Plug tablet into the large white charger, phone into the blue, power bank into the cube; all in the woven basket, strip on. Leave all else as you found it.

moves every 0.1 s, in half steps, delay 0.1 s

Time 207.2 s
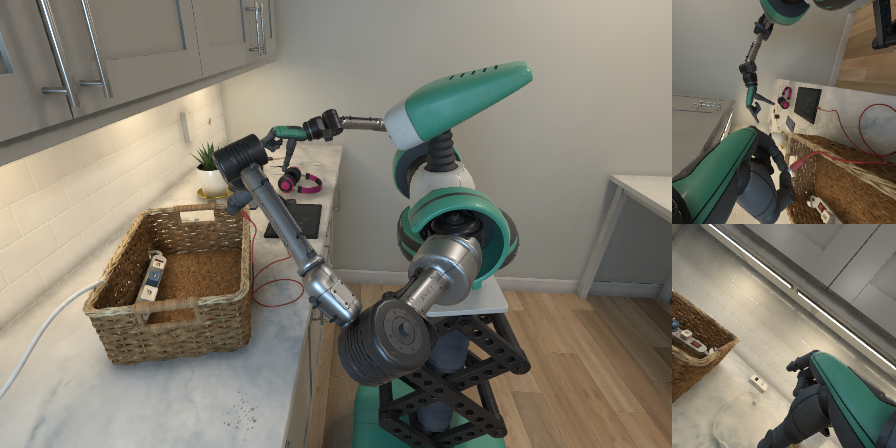C528 R448592526443582490420442484069t515490624i515604624m506544574r490540566l479539560e561582586 L448582421444578529464508407000t519463606i519449607m506457569r490459561l479460555e514593343

Lt501492496i501505498m500499498r500499498
L499500503495504504500t501491495l500499498
L497502503491510513500t501490494i501506497m500499498
L495504504487514519500
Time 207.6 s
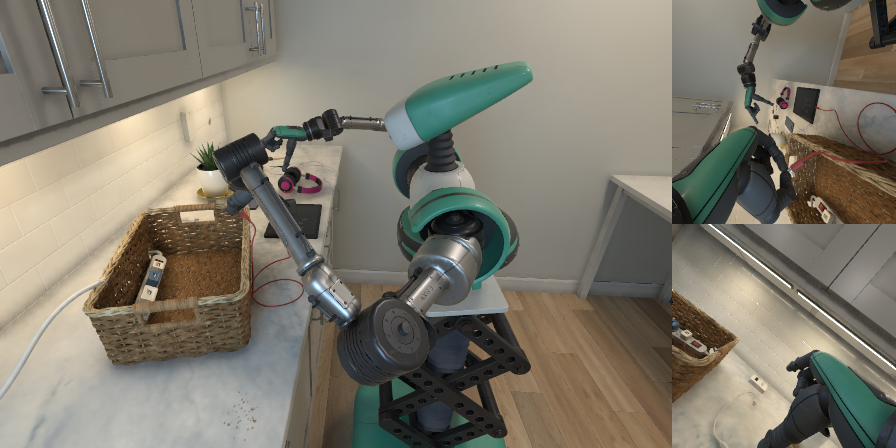C528 R448592526443582490420442484069t515490624i515604624m506544574r490540566l479539560e561582586 L448582422443577528462506408000t519463607i520449607m506456567r490458559l479459554e514593343

L495506504483514521500t501489493i501507496m500500498r500500498l500500499
L494506507483514521500
L494506507485514520500t501487492i502508497m500500498r499499498l500499499
L495506504485514520500
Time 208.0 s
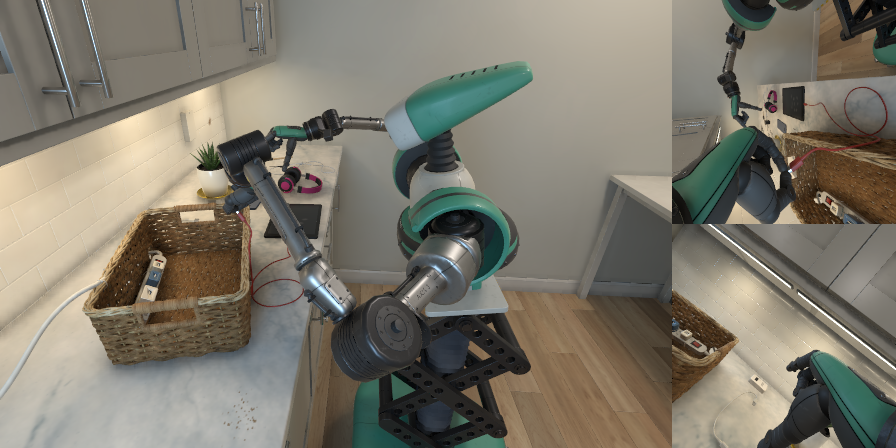C528 R448592526443582490420442484069t515490624i515604624m506544574r490540566l479539560e561582586 L446584423434570526452487413000t519463607i520451605m507455565r490458557l478459552e511593344

L495504504485514520500
L495504504488512517500i501505499m500500499r500499499l500500499
Lt501488494i502508495
hold
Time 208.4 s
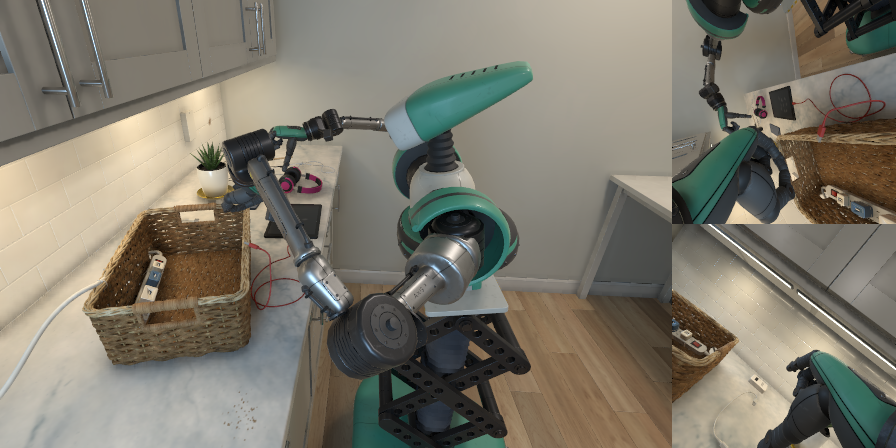C528 R448592526443582490420442484069t515490624i515604624m506544574r490540566l479539560e561582586 L445584424428564526448474419000t518461606i520451607m507455564r490457557l478458552e510593345

Lr500500499
hold
hold
hold
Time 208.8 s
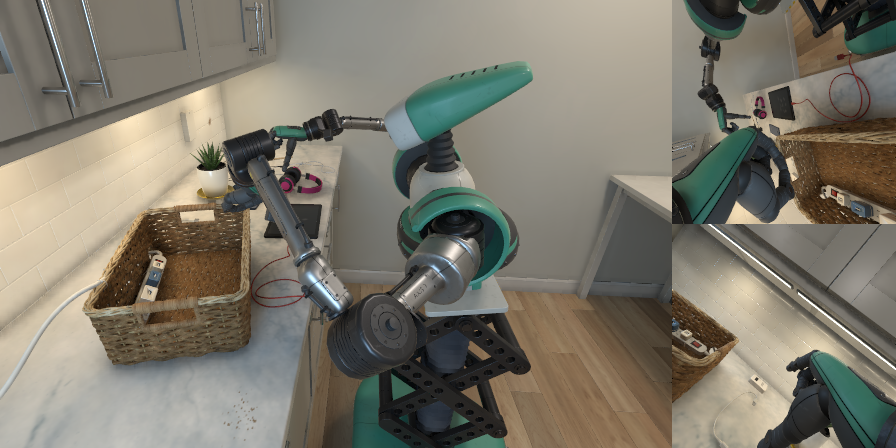C528 R448592526443582490420442484069t515490624i515604624m506544574r490540566l479539560e561582586 L445584424428565526448474419000t518460606i520451607m507455563r490457556l478458551e510593345

Lt500492496i501505497m500499498r500499498l500499499
Lt499498498i500500499m500499497l500499498
Lt499499499i500499500m500500501r500500501l501500500
Lm500501504r500502503l501501503
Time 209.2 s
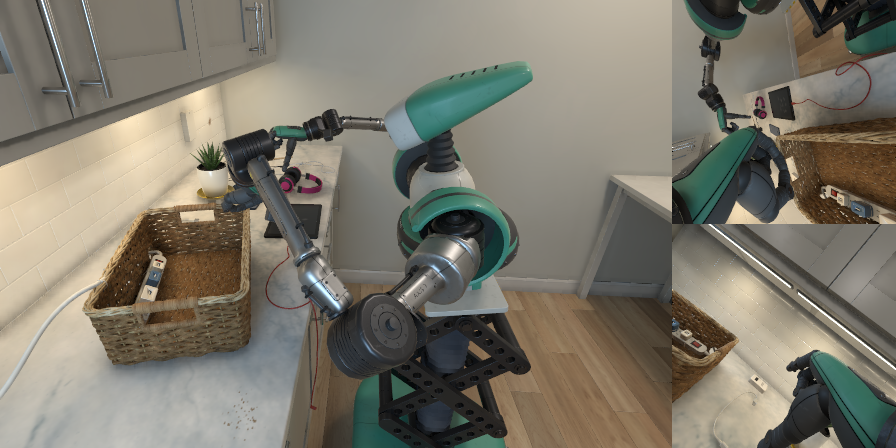C528 R448592526443582490420442484069t515490624i515604624m506544574r490540566l479539560e561582586 L445584423428565526448475419000t517461606i519450607m507455561r490456555l478457550e510593345

Lm500501505r500502504l501502504
Lm500501504r500501503
Lr500501502l501501502
Lm500500502r500500502
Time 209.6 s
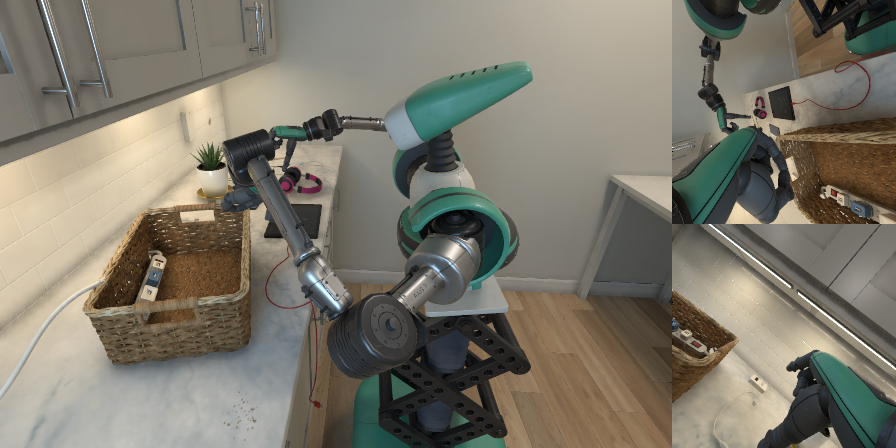C528 R448592526443582490420442484069t515490624i515604624m506544574r490540566l479539560e561582586 L445584423428565526448475419000t517461607i519449607m507456567r490458559l478460554e510593345

hold
Lr500500501
hold
hold
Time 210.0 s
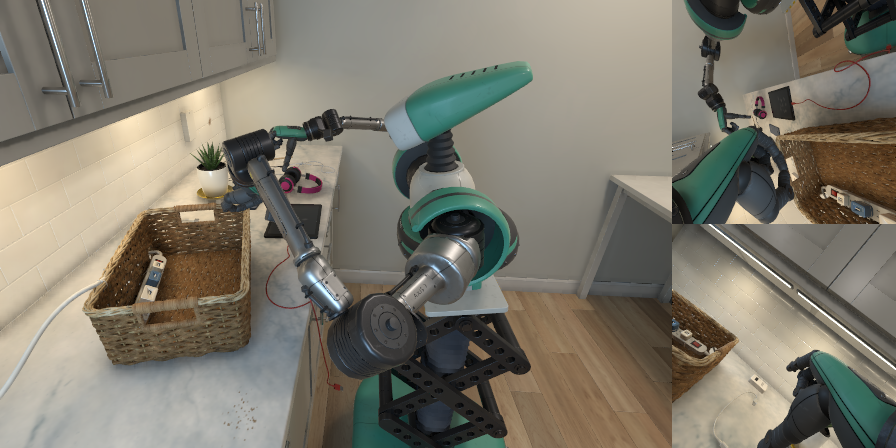C528 R448592526443582490420442484069t515490624i515604624m506544574r490540566l479539560e561582586 L445584423428565526448475419000t517461607i519449607m507456568r490458560l479460554e510593345

hold
hold
hold
hold
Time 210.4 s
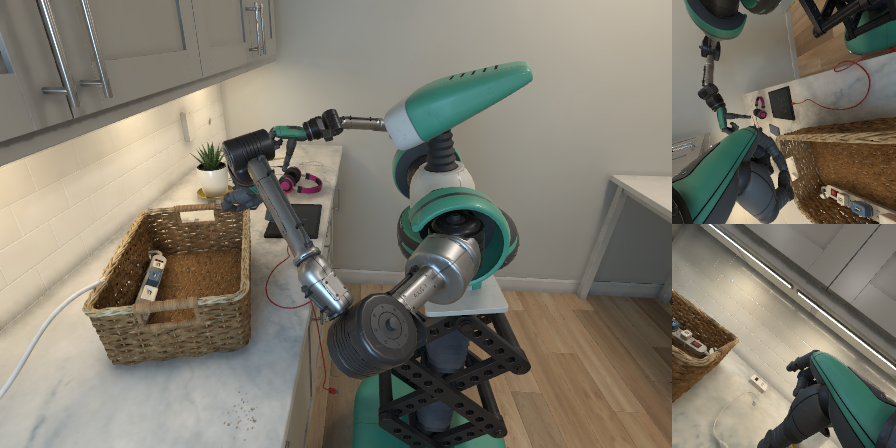C528 R448592526443582490420442484069t515490624i515604624m506544574r490540566l479539560e561582586 L445584423428565526448475419000t517461607i519449607m507456568r490459560l479460554e510593345

Li500501499
hold
hold
hold
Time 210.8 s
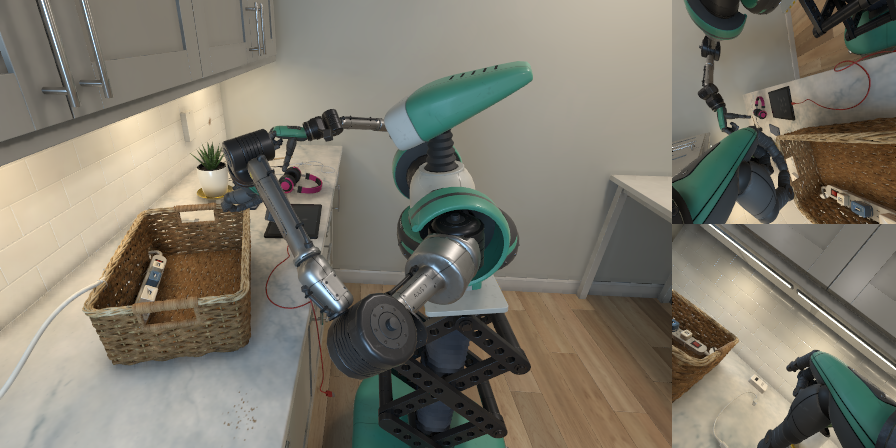C528 R448592526443582490420442484069t515490624i515604624m506544574r490540566l479539560e561582586 L445584423428565526448475419000t517461606i519449607m507456568r490459560l479460554e510593345

Li500502500
Lt500498499
hold
Lt501497499
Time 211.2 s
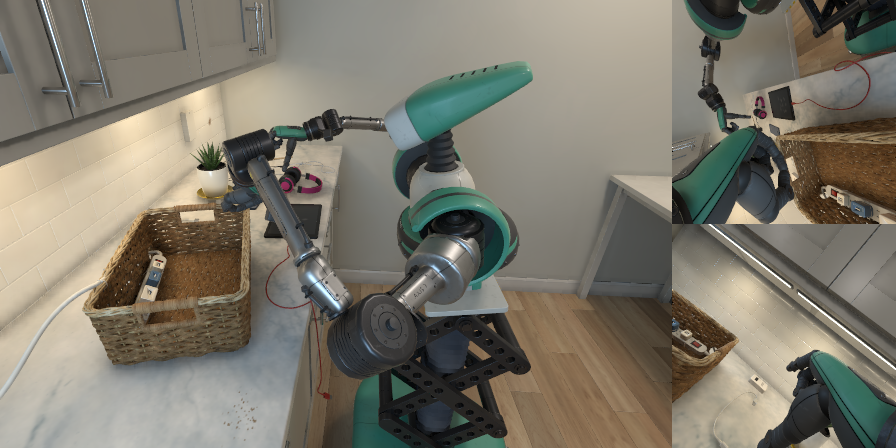C528 R448592526443582490420442484069t515490624i515604624m506544574r490540566l479539560e561582586 L445584423428565526448475419000t517461607i519449607m507456568r490459560l479460554e510593345

hold
hold
Lt500498498
hold
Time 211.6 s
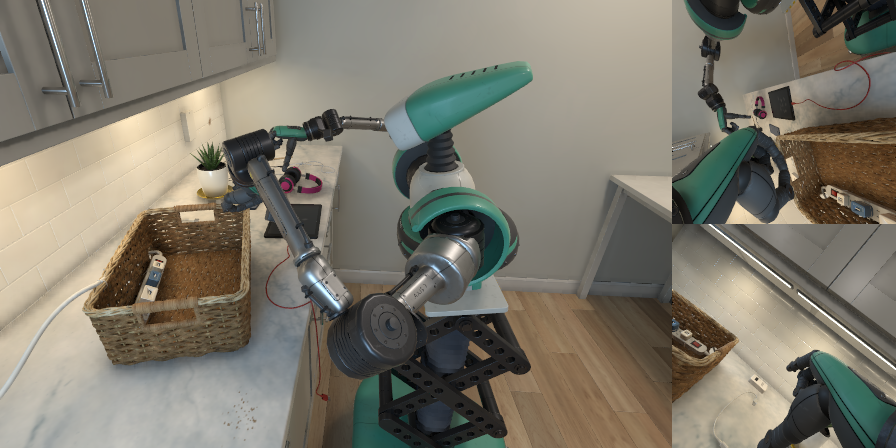C528 R448592526443582490420442484069t515490624i515604624m506544574r490540566l479539560e561582586 L445584423428565526448475419000t518461607i519449607m507456568r490459560l479460554e510593345

hold
hold
hold
hold
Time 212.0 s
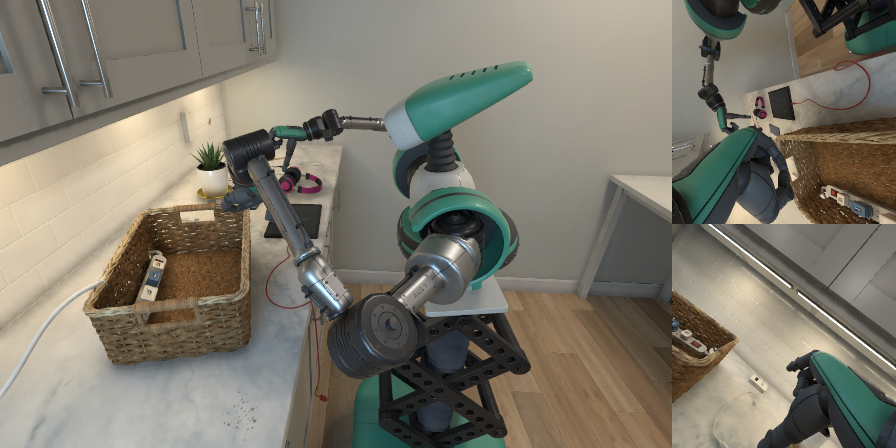C528 R448592526443582490420442484069t515490624i515604624m506544574r490540566l479539560e561582586 L445584423428565526448475419000t517461606i519449607m507456568r490459560l479460554e510593345

hold
hold
hold
hold
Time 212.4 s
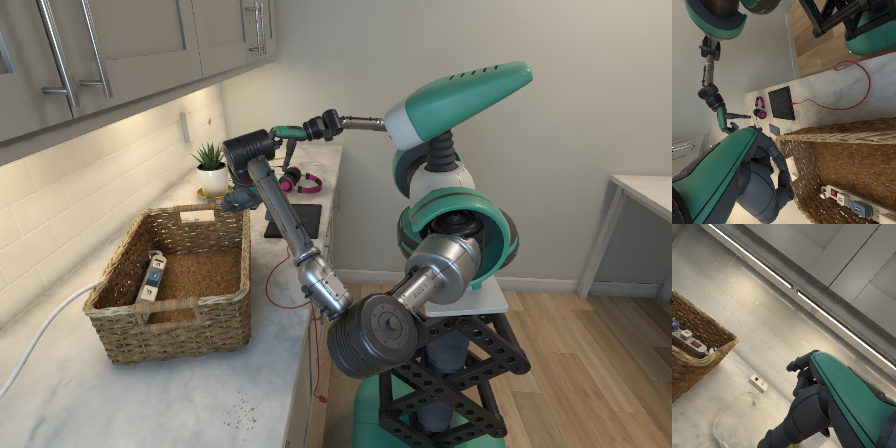C528 R448592526443582490420442484069t515490624i515604624m506544574r490540566l479539560e561582586 L445584423428565526448475419000t517461606i519449607m507456568r490459560l479460554e510593345

hold
hold
hold
hold
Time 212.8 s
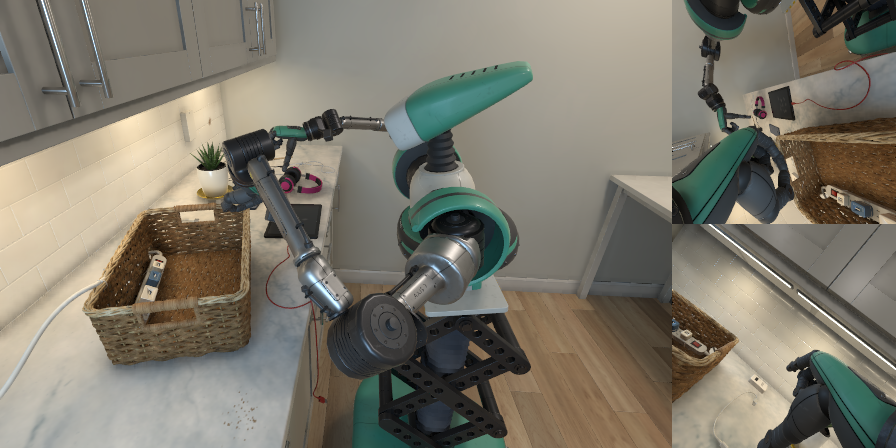C528 R448592526443582490420442484069t515490624i515604624m506544574r490540566l479539560e561582586 L445584423428565526448475419000t517461606i519449607m507456568r490459560l479460554e510593345

hold
hold
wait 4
B499500500
B491500500
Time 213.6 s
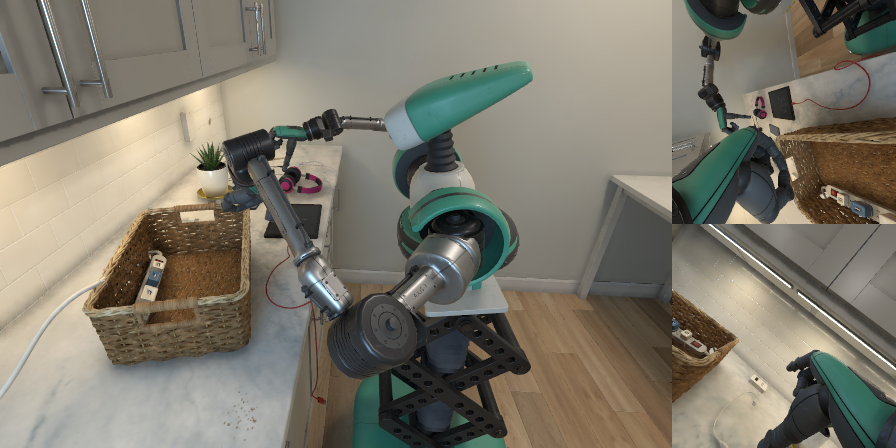C528 R448592526443582490420442484069t515490624i515604624m506544574r490540566l479539560e561582586 L445584423428565526448475419000t517461606i519449607m507456568r490459560l479460554e511593345

B479500500
B466500500
B454500500
B445500500
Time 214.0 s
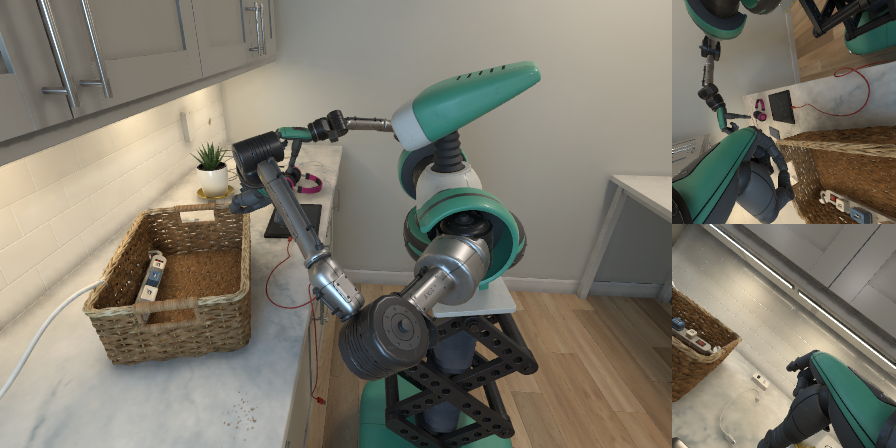C528 R457593525444582489419443484069t515490624i515604624m506544574r490540566l479539560e574582585 L454585423429565526448475419000t517461606i519449607m507456568r490459560l479460554e523593344

B439500500
B436500500
B436500500
B439500500
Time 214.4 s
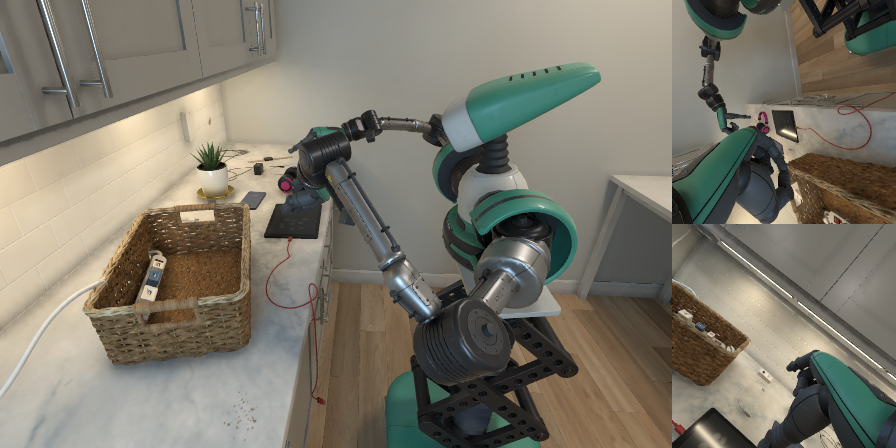C528 R484592523443582490420442484069t515490624i515604624m506544574r490540566l479539560e601582583 L481584421428565526448475419000t517461606i519449607m507456568r490459560l479460554e550593342

B445500500
B453500500
B464500500
B477500500
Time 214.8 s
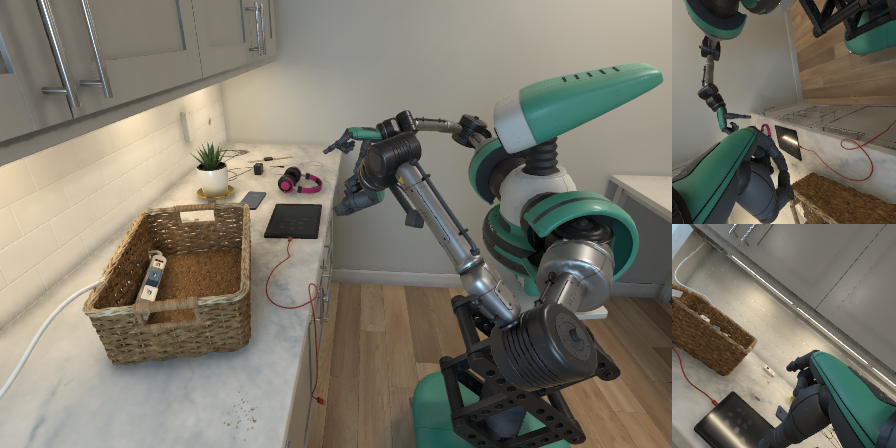C528 R507592521443581490420442484069t515490624i515604624m506544574r490540566l479539560e621582581 L505584419428564526448474419000t517461606i519449607m507456568r490459560l479460554e571593341

B490500500
hold
hold
hold
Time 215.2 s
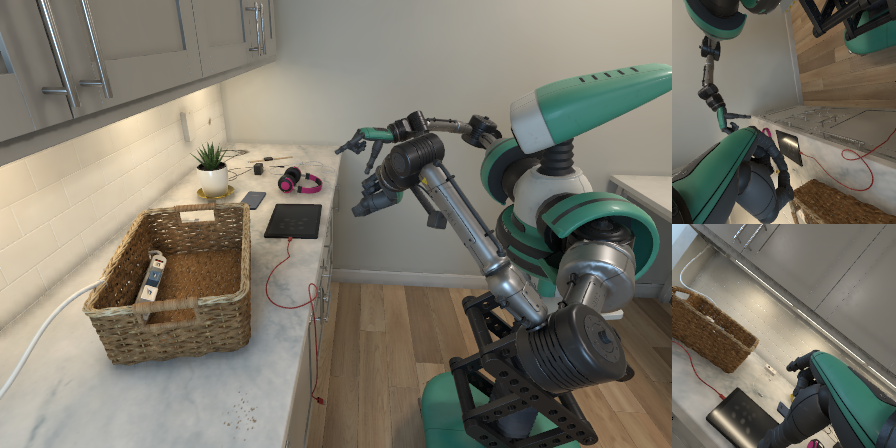C528 R511592521443582490420442484069t515490624i515604624m506544574r490540566l479539560e624582581 L508584419428564526448474419000t517461606i519449607m507456568r490459560l479460554e573593340

hold
hold
hold
hold
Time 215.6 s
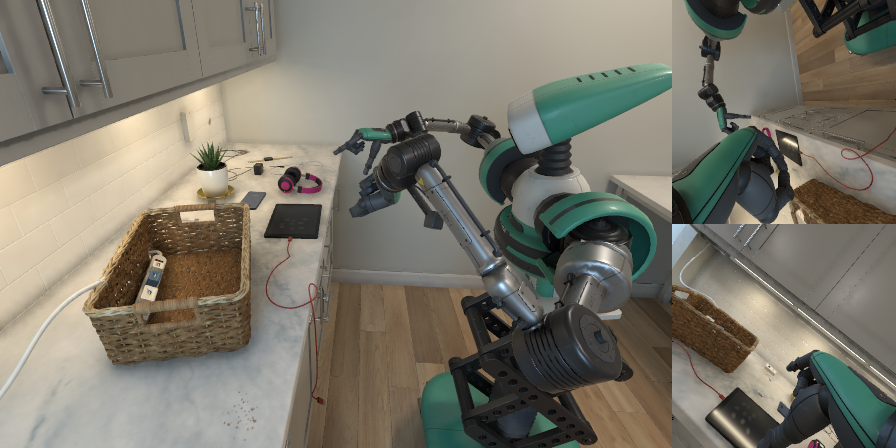C528 R511592521443582490420442484069t515490624i515604624m506544574r490540566l479539560e624582581 L508584419428564526448474419000t517461606i519449607m507456568r490459560l479460554e573593340

hold
hold
hold
R500504500 L500504500e494510505
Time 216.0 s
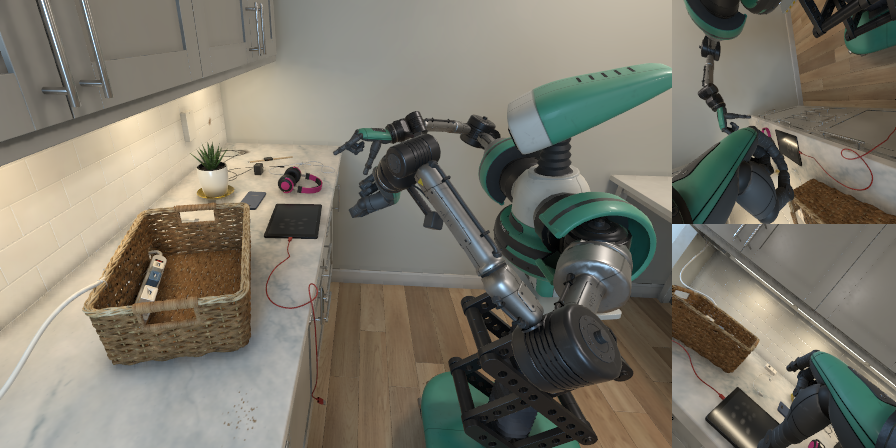C528 R510592521443582490420442484069t515490624i515604624m506544574r490540566l479539560e623582581 L508584419428565526448475419000t517461606i519449607m507456568r490459560l479460554e573593340

R498518501e498514501 L498518501e483540510
R496538502499500498500e495538503 L496536502e473570517
R496552500e493558503 L494552501499500498500e469584519
R496558502e491570504 L496556500e473586517
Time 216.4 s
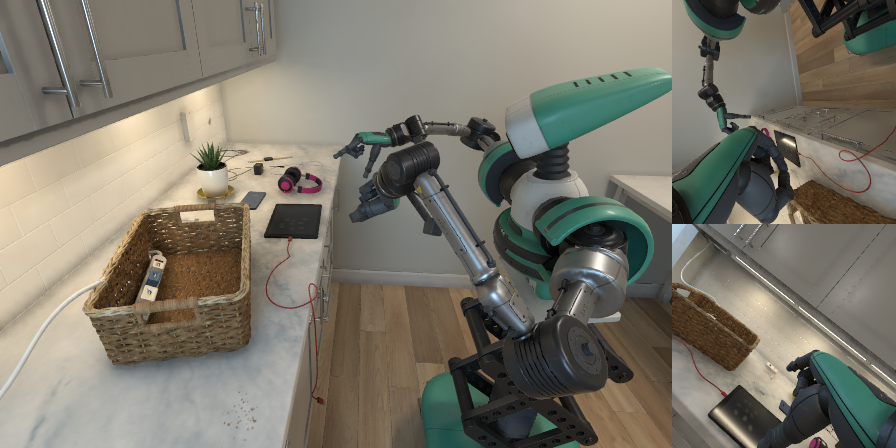C528 R510598521444582489419443484069t515490624i515604624m506544574r490540566l479539560e623589582 L507590419428565526448475419000t517461606i519449607m507456568r490459560l479460554e569606343

R500548500e488574503 L500548500e475576514
R502538499500500500500e486574502 L502538499e476564511
R503538501e484578503 L502536499e475564512
R503536501e481586502 L503534501e472566515
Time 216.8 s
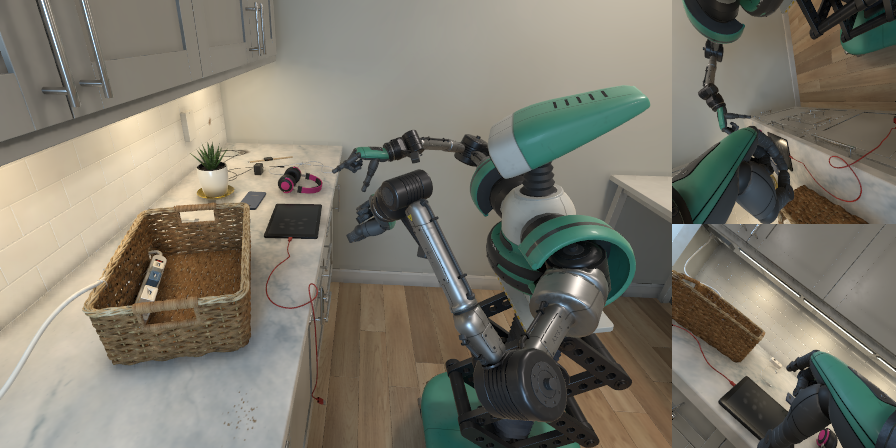C528 R510607521444582489419443484069t515490624i515604624m506544574r490540566l479539560e621602582 L507600419429565526447475419000t517461606i519449607m507456568r490459560l479460554e565618345

R503524501e480582500 L504524500e468558517
R504502500501500502500e483554501 L504504500501500502500e473536517
R506496499e494522501 Le485514509
R504494500501500502500e503502501
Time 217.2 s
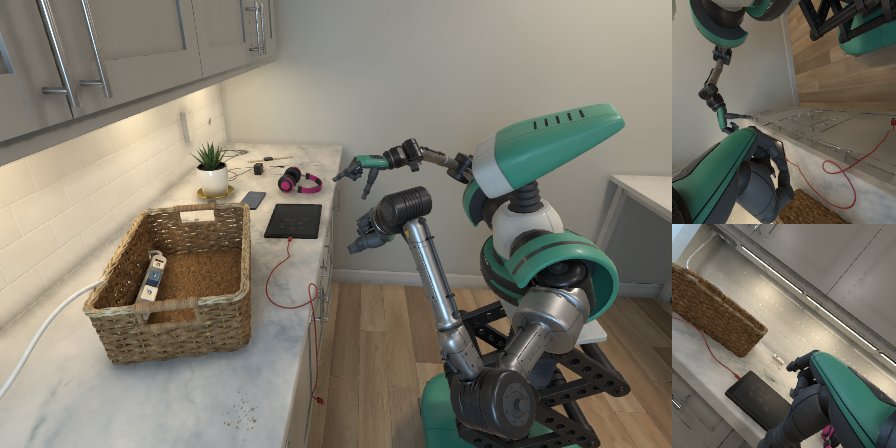C528 R510612521444582489420443484069t515490624i515604624m506544574r490540566l479539560e617618582 L507604419428565526447475419000t517461606i519449607m507456568r490459560l479460554e558629349

Re502498499
R500502500
Li500501500
Lt501501503i500498503
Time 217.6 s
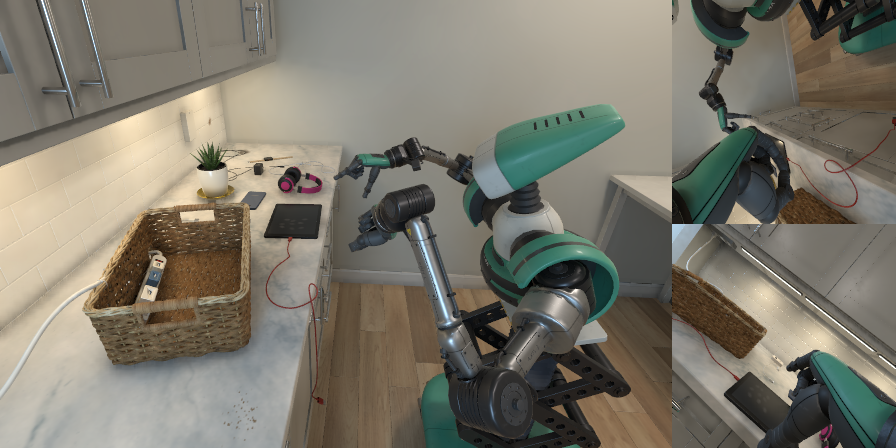C528 R511612521443582489420442484069t515490624i515604624m506544574r490540566l479539560e617618582 L508604419428565526448475419000t517461606i519449607m507456568r490459560l479460554e559629349

Lt500512512i496480516m500500502r500500501l500500501
L502500499t499533519i495459519m500501503r500500502l500500502
Lt498544514i497450511m500500505r500500503l500500503
Lt499536505m500500505
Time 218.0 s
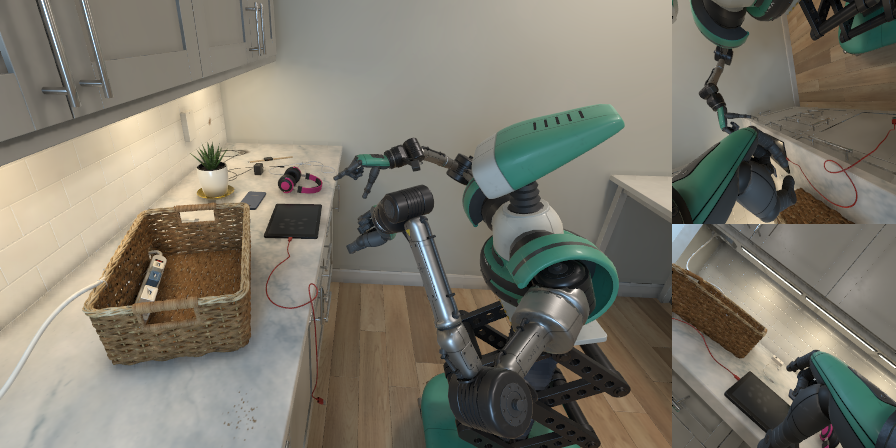C528 R511612521443582489420442484069t515490624i515604624m506544574r490540566l479539560e617618582 L508604419428565526448475419029t517482623i515420627m507456570r490459562l479460556e559629349

Lt499519499i501484497r500500502
Lt499509498r500500502l500500502
hold
L500502500500498500500t500496501i500502501r500501502l500501502
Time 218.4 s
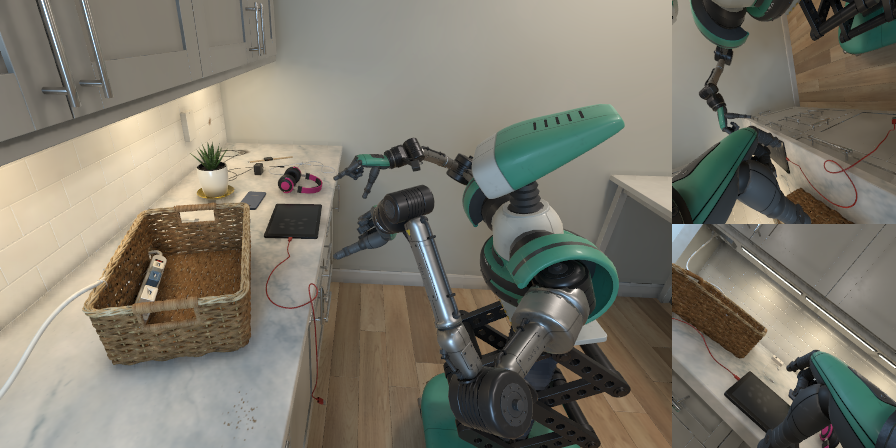C528 R510612521443582489420442484069t515490624i515604624m506544574r490540566l479539560e617618582 L508604419428565526448475419070t515510624i515395624m507456574r490459565l478460558e559629349

L495516503503488492500t500490501i500508502
L486534504506476484500t500489501i500511502
L485544505506470480500t500489500i500512501
L483546506506468480500t500490500i500505499
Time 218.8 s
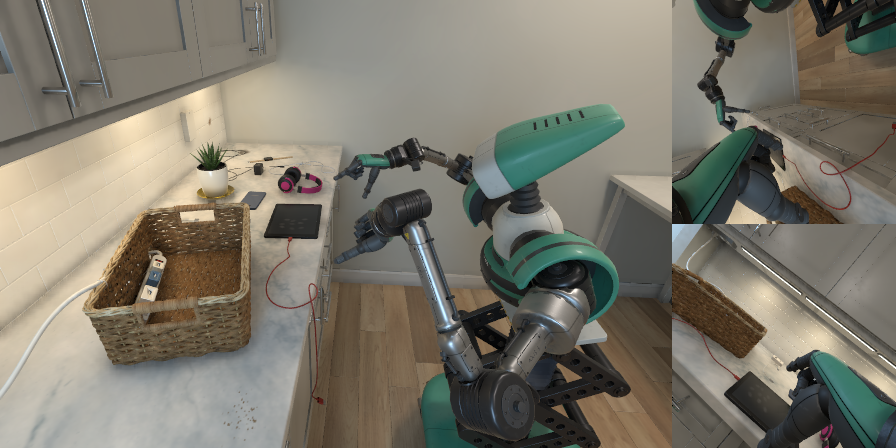C528 R511612521443582489420442484069t515490624i515604624m506544574r490540566l479539560e617618582 L506609419431569519456480412054t515501625i515407627m507456574r490460566l478461560e560631348

L483546506508468479500t500490500
L485546505508468479500t500489500i500504499
L485546505507468481500t500490499i500509499
L483544506507468481500t500491500i500510500
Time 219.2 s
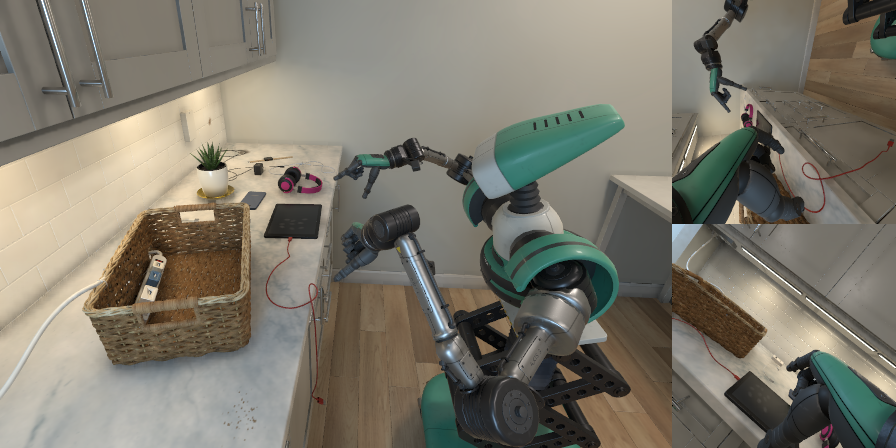C528 R510612521443582489420442484069t515490624i515604624m506544574r490540566l479539560e617618582 L503620420439579508475491404039t515488625i515412626m507456574r490460566l478461560e562634347

L483544506508468479500t500491500i500510500
L483542506508468479500t499497500i499508500
L485538505509468481500t500497499i500505499m500500499r500500499l501500499
L486534504507468481500t500501500i500502500m499500500r500501500l501500500
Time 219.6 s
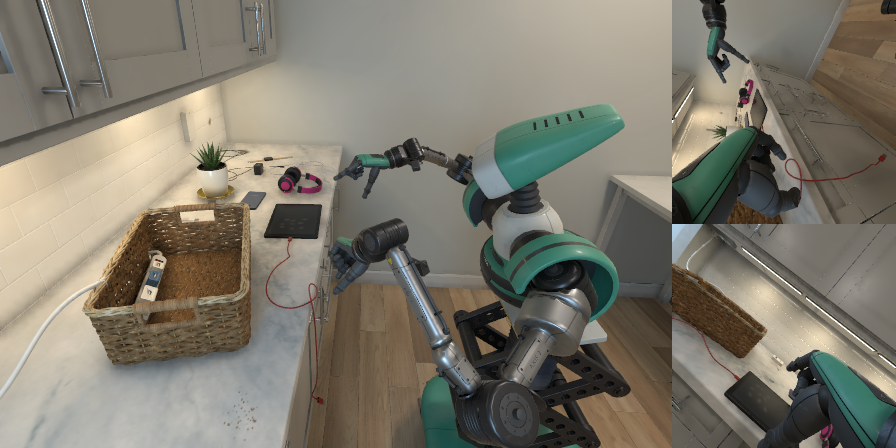C528 R510612521443582489420442484069t515490624i515604624m506544574r490540566l479539560e617618582 L500628420449586500495497400025t515480625i515423626m507456574r490460566l478461560e562636348

L487528506507468481500i500502500r500501500
L488522508509468482500t500494499i500509499m500500499r500500499l500500499
L490516507510468484500t500499500i500502500m500500501r500499500l499500500
L492514506508466485500t500496500i500503500m501500500l499500500
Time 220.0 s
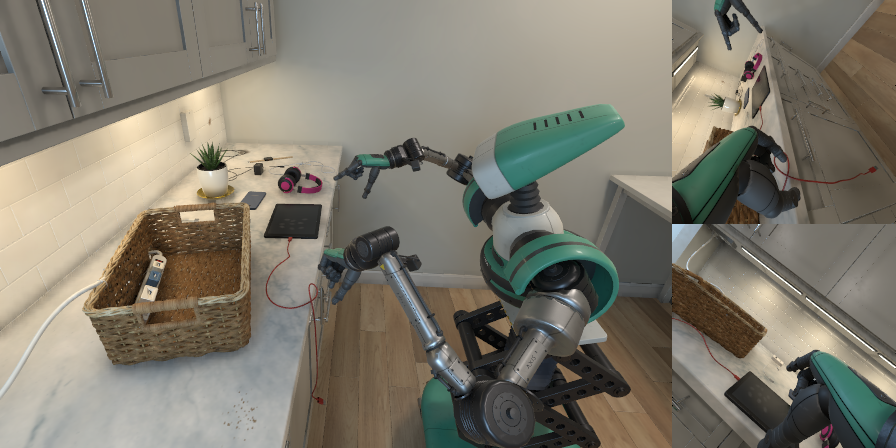C528 R510612521443582489420442484069t515490624i515604624m506544574r490540566l479539560e617618582 L497635421464593495522503403019t515478624i515430625m506456574r490460565l479461559e562638349

L494506505508466485500t500490498i501509498m500500498r500500499l500500499
L496502506510466484500t500498500i500502500m499500500r500500501l501500500
L496500506510466484500t500502500i500497500m500500501
L494500507510466484500t500506501i499494501r500500501
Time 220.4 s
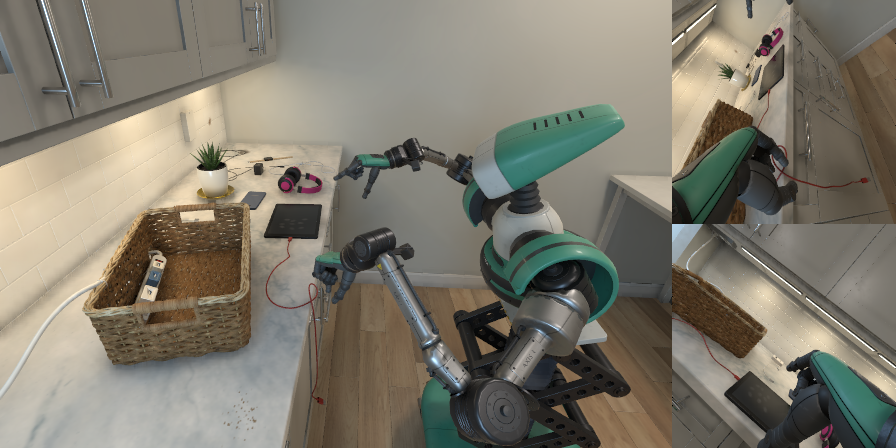C528 R510612521443582489420442484069t515490624i515604624m506544574r490540566l479539560e617618582 L496637422475597494543505410010t515471623i516435624m506456573r490460565l478461559e560639351

L494500507508466485500
L496500506508466485500
L498498505509466487500
L498500505511466486500
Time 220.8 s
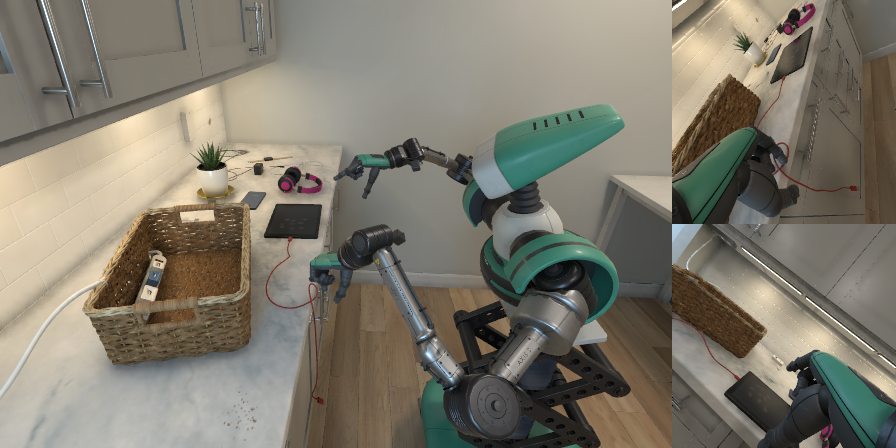C528 R510612521443582489420442484069t515490624i515604624m506544574r490540566l479539560e617618582 L496637424488599496565505424019t515477624i515429625m507456574r490460566l479461559e558638353

L498500505512466488500
L500500504510466489500
L500500504510464489500
L502500504510464489500
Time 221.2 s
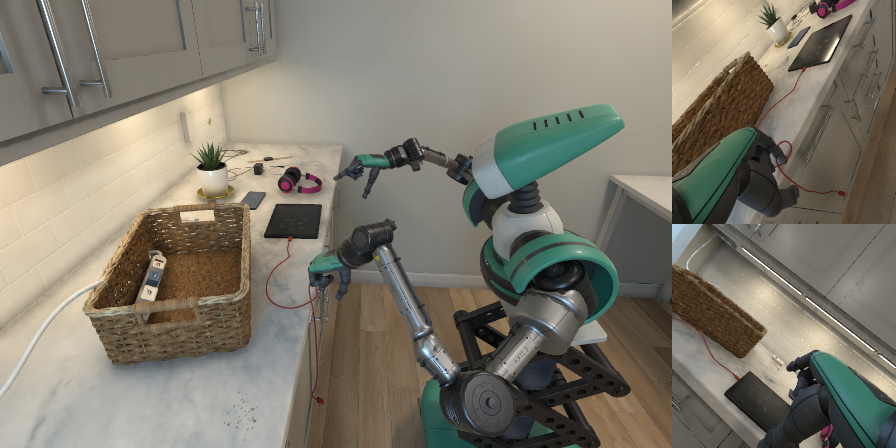C528 R510612521443582489420442484069t515490624i515604624m506544574r490540566l479539560e617618582 L496637425499600503584503446019t515477624i515429625m507456574r490460566l479461559e557639355

L503498503511464490500
L503498501512464492500
L503500501512466492500
L505500502511466490500
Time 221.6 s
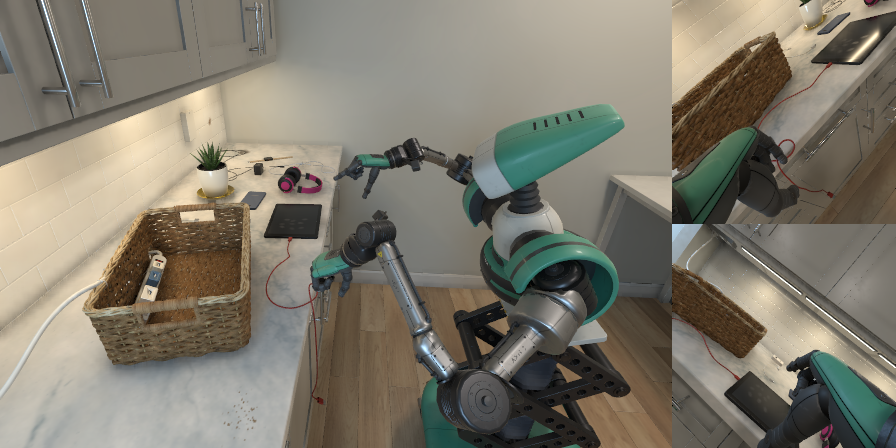C528 R510612521443582489420442484069t515490624i515604624m506544574r490540566l479539560e617618582 L496637426503599513596500471019t515477624i515429625m507456574r490460566l479461559e556640356

L505500502511464490500
L505500502510464493500
L505500502510464493500
L507500501510464493500
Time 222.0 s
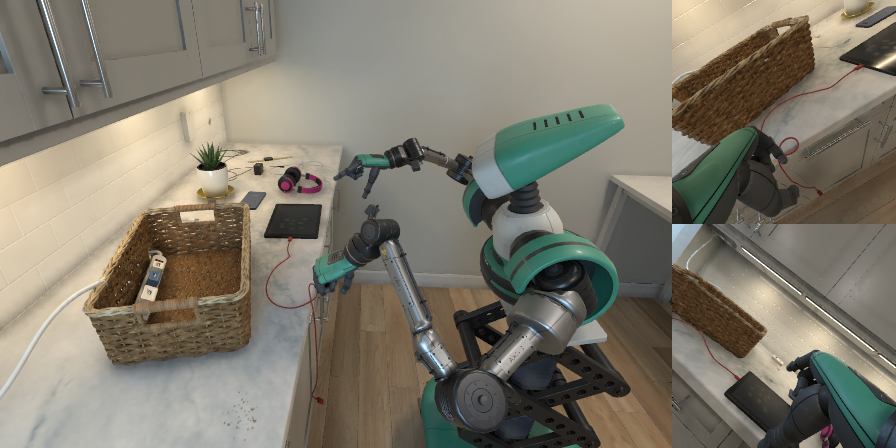C528 R510612521443582489420442484069t515490624i515604624m506544574r490540566l479539560e617618582 L497637427505598522600496496019t515477624i515429625m507456574r490460566l479461559e555641358

L508500498513464494500e497498499
L509500496511464495500e502482486
L511500495511464495500e502470477
L511498495512464497500e504472480
